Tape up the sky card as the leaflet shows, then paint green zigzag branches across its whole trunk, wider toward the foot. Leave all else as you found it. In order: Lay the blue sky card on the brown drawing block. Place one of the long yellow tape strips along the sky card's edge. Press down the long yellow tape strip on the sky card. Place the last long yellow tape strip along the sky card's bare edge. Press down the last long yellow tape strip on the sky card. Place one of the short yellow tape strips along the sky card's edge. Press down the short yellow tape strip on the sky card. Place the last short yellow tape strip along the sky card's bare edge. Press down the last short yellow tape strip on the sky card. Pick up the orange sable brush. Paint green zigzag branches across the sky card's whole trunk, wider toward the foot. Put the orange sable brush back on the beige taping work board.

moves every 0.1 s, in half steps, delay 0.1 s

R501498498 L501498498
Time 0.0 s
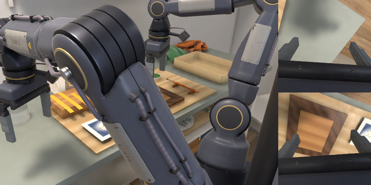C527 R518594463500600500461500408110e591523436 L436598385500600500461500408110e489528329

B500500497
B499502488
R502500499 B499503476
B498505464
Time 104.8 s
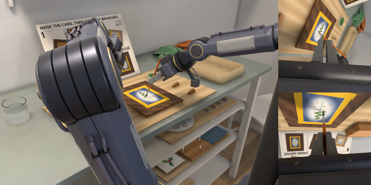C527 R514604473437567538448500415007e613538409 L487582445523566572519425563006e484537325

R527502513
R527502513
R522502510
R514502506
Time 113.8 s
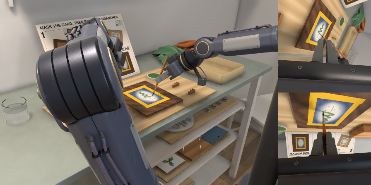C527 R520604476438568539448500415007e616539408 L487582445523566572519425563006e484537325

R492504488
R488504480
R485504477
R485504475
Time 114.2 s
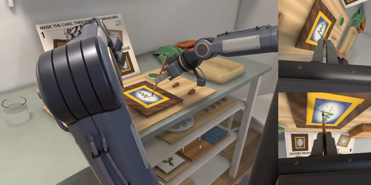C527 R519604474438568539447501415007e615538408 L487582445523566572519425563006e484537326

R485504475
R485504477
R485504477
R485504477
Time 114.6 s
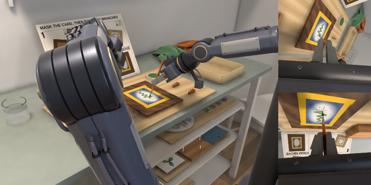C527 R516604470438568539448501415007e614538407 L487582445523566572519425563006e484537326

R485504475
R493504483
R505504496
R516502506
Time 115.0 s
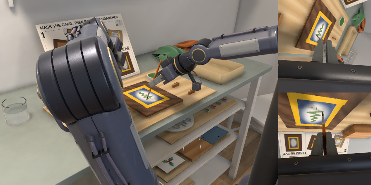C527 R514604467438568540447501415007e614537406 L487582445523566572519425563006e484537326

R526502511
R529502515
R529502513
R527502515
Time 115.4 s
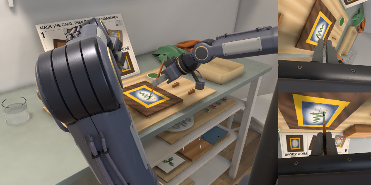C527 R518604469437568538448500415007e616538406 L487582445523566572519425563006e484537325

R527502515
R527502515
R529502515
R521502509
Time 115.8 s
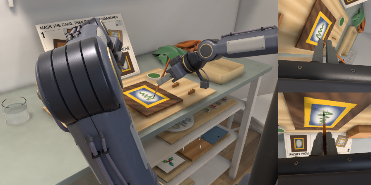C527 R522604471437567538448499415007e618538405 L487582445523566572519425563006e484537325

R505502495
R492502486
R486502479
R483502478
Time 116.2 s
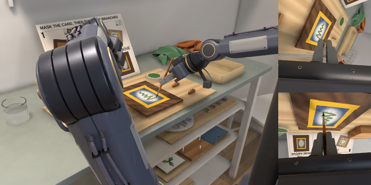C527 R524604472437568539448501415007e619538404 L487582445523566572519425563006e484537326

R483502476
R481502476
R481502478
R481502478
